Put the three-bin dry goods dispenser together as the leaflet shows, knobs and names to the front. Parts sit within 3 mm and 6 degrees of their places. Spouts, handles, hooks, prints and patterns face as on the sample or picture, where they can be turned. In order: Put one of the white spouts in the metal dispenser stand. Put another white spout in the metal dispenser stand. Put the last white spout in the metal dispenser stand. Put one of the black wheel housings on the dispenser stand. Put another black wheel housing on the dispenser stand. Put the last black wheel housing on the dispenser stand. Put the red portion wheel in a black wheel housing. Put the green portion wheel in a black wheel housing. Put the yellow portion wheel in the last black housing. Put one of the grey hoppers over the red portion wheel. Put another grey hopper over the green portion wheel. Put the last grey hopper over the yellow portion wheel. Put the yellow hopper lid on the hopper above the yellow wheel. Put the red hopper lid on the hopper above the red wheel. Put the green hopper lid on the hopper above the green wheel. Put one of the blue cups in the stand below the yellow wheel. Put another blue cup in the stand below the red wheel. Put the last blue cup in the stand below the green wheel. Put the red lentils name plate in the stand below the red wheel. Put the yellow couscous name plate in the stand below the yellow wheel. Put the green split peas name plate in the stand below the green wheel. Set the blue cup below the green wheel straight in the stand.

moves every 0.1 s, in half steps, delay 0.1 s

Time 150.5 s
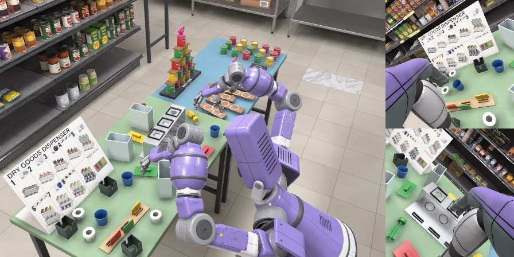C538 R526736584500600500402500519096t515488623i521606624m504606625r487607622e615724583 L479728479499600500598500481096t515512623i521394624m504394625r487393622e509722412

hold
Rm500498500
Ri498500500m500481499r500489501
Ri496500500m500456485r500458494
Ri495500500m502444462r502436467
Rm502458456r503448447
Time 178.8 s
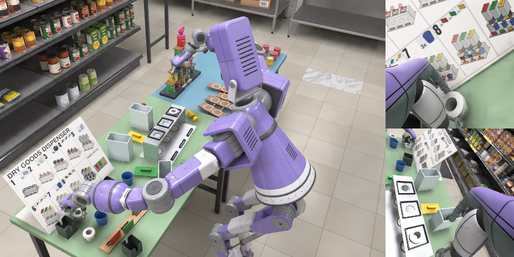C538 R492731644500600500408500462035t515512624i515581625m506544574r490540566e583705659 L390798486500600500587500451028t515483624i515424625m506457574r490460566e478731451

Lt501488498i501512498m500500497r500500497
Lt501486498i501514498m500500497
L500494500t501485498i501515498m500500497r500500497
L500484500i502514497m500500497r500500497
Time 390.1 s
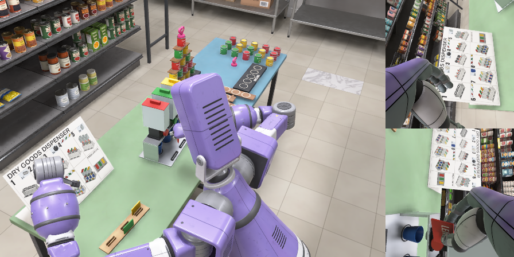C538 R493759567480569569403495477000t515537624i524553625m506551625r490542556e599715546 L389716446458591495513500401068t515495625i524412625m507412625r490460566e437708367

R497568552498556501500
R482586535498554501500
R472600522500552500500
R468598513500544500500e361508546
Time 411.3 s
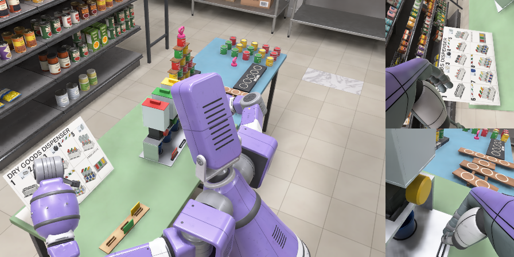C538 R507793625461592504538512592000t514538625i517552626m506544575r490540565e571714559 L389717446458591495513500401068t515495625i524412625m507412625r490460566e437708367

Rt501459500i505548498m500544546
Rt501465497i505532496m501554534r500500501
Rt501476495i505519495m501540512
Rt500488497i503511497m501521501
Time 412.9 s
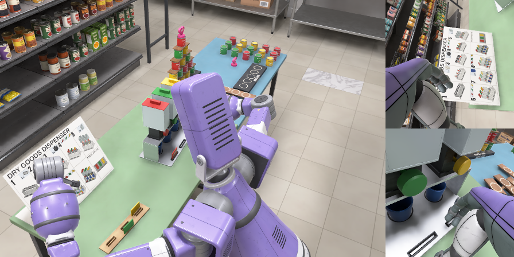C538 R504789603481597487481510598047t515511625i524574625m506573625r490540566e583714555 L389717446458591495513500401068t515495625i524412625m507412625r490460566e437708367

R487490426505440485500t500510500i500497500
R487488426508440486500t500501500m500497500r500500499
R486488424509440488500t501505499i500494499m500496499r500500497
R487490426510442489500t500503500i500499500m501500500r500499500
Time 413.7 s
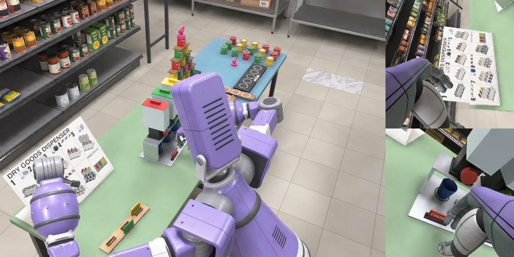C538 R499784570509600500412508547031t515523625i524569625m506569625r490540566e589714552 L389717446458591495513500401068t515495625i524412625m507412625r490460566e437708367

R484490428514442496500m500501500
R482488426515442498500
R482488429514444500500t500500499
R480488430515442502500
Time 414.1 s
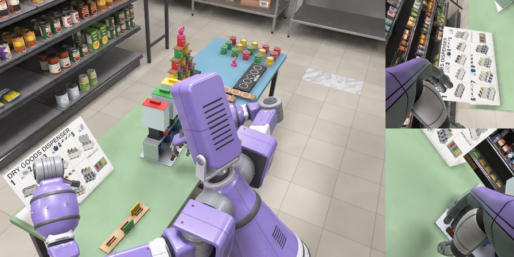C538 R496781554508598516400507506032t515523625i524570625m506570626r490540566e588714553 L389717446458591495513500401068t515495625i524412625m507412625r490460566e437708367

R478486431517440504500
R478488434515442505500
R476488435513442506500
R474486436512442509500
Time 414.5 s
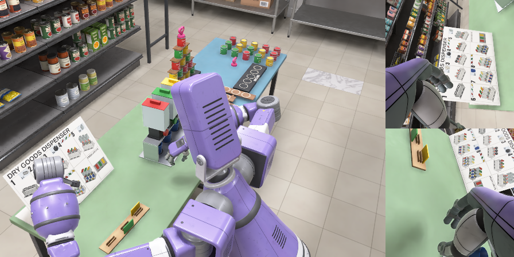C538 R491778539494596529408506462032t515523624i524570625m506571626r490540566e584713555 L389717446458591495513500401068t515495625i524412625m507412625r490460566e437708367

R471484438512442511500
R469484442512442511500e465494515
R466486446510442513500e457488517
R461486449508442514500e452486518
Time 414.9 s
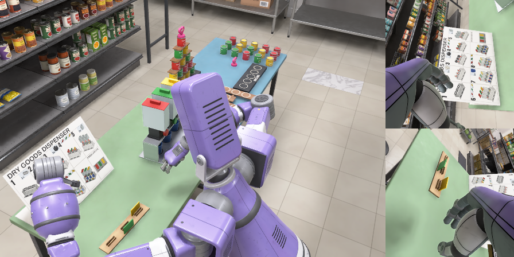C538 R484775526473591530433505426032t515523624i524570625m506571626r490540566e577712557 L389716446458591495513501401068t515495625i524412625m507412625r490460566e437708366

R456484452507442515500
R454482456505444516500
R450484458505442516500
R448488462503442517500
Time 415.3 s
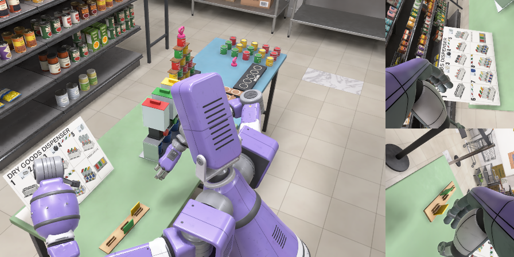C538 R473771515452586518470503405032t515523624i524570625m506571626r490540566e564709560 L389716446458591495513500401068t515495625i524412625m507412625r490460566e437708366

R450492465501442516500
R454494467498442515500
R458500470496442517500
R459506471494440518500e430522497
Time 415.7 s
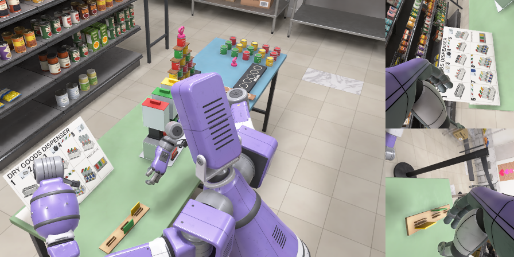C538 R461769505439579490518502402032t515523624i524570625m506571626r490540566e549712561 L389717446458591495513500401068t515495625i524412625m507412625r490460566e437708366

R462516477494440518500
R468526482492442517500
R477544489491442515500
R487560498490444514500e438572472
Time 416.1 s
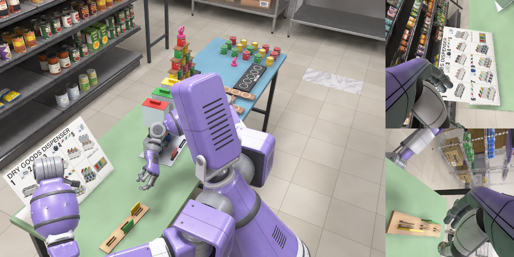C538 R454775500442569458559501419032t515523624i524570625m506571626r490540566e533721558 L389716446458591495513500401068t515495625i524412625m507412625r490460566e437708367

R493566504490450511500e447582467
R496564505491458508500e454574463
R499552503494468506500e461556468
R499536503497482502500e476536477
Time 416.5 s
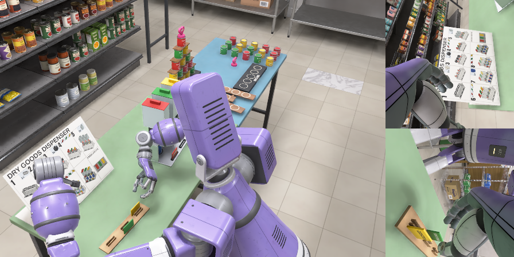C538 R454787500455562435582500443032t515523624i524570625m506571626r490540566e523736550 L389717446458591495513500401068t515495625i524412625m507412625r490460566e437708366

R500520500500492500500
R500508500
hold
hold
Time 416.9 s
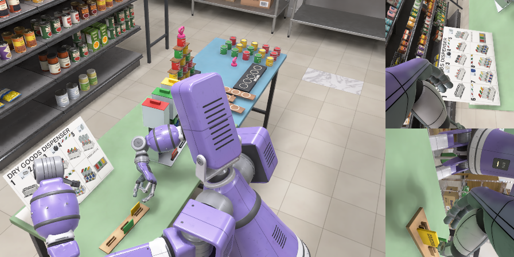C538 R454790500458562433584500446032t515523624i524570625m506571626r490540566e521739549 L389716446458591495513500401068t515495625i524412625m507412625r490460566e437708366

hold
hold
R496510493t500503500i500497500m500496500e496514493
R491520485500498500500t500504500i500495500m500495500e492526484
R486528478m500495500
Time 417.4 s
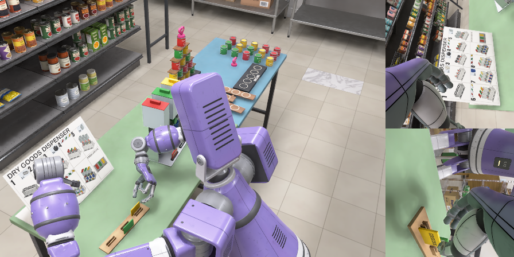C538 R452793498458562433585500447026t515526624i524567625m506567626r490540566e520741547 L389716446458591495513500401068t515495625i524412625m507412625r490460566e437708366

R484530474t500504500i500495500m500494500
R486528478t500503500i500495500m500494500
R491520485t500503500i500495500m500494500
R495510491t500503500i500495500m500494500
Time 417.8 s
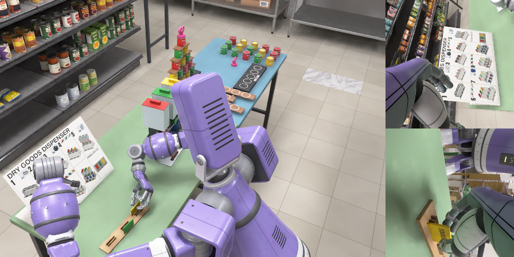C538 R450798493458562433585500447016t515529624i524561625m506560626r490540566e516745543 L389717446458591495513500401068t515495625i524412625m507412625r490460566e437708366

Rt500504500i500495500m500494500
Ri500495500m500494500
Rt500504500i500495500m500494499
Rt499504500i500495500m500495499
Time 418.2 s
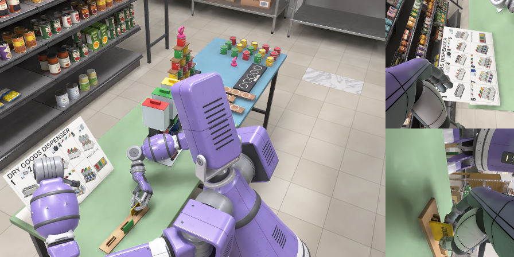C538 R450798493458562433585500447005t516533624i524555626m506553625r490540566e516745543 L389717446458591495513500401068t515495625i524412625m507412625r490460566e437708366

Rt499504500i500495500m500497500
Rt500504500i500496500
Rt500502499i500498499m500499499
Rt501506498i499497498m500497498r500500498
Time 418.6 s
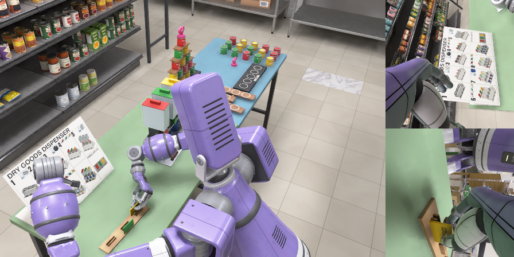C538 R450798493458562433585500447002t515535624i524552626m506551625r490540566e516745543 L389717446458591495513500401068t515495625i524412625m507412625r490460566e437708366

Rt501510497i498496498m499495497r500500497
Rt501511496
Rt501511497i499495498m499494497r500500497
Ri499494498m500494497r500500497
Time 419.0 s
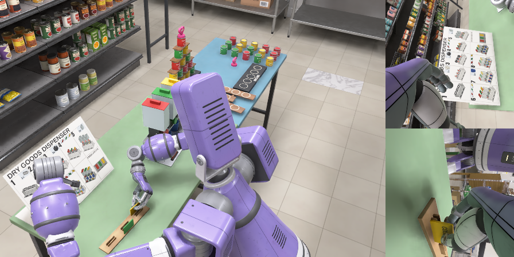C538 R450798493458562433585500447000t515537624i523552625m505551625r490540562e516745543 L389717446458591495513500401068t515495625i524412625m507412625r490460566e437708366

R500490500
R502476499500504500500r500500497
R502456499500512500500
R503436501500522500500e537472533
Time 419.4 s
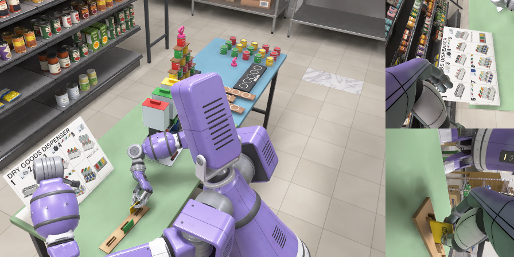C538 R450791493454562436581500441000t515536624i524552625m506551625r490540559e519743546 L389717446458591495513500401068t515495625i524412625m507412625r490460566e437708366

R503414498500532500500r500501497e551460541
R505398497499538498500e559456541
R507388500499544498500e565452540
R511392507499548498500i499495498r500501499e569448535
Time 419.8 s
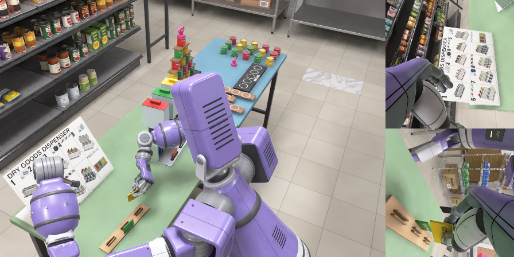C538 R450769494437563454559500419000t515536624i524552625m506551625r490541557e531734555 L389717446458591495513500401068t515495625i524412625m507412625r490460566e437708366

R523400521498552497500
R535418537498554497500
R544440553498552497500
R552450564499554498500
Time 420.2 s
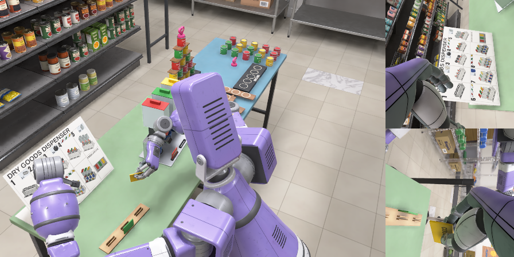C538 R458752505425564483521498402000t515536624i524551625m506551625r490542556e552722560 L389717446458591495513500401068t515495625i524412625m507412625r490460566e437708366

R558464575499552498500
R560476578498550497500
R562486584496550498500
R563494590497548499500
